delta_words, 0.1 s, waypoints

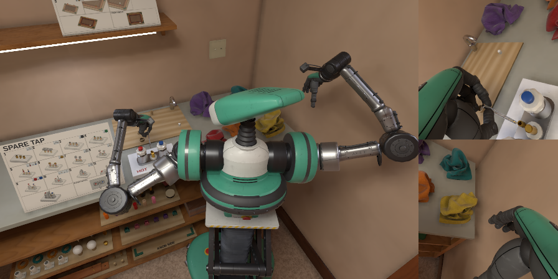R 423 534 889, 0 100 0, 3 0 100, 96, tips 15 -12 123, 21 106 124, 4 106 125, -13 107 122, -28 104 102. L -293 739 893, 1 100 7, -24 7 -97, 0, tips 17 -37 106, 19 -54 108, 6 -43 69, -9 -41 61, -21 -40 55. Base. Camera 920, 0 66 75, 100 0 0

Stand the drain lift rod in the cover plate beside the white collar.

R right 0 tipaway 0t500500500 L right 2 down 18 near 1 tipaway 1 open 1t501497499i500503499m500500500r500501500l500500500 B500500500
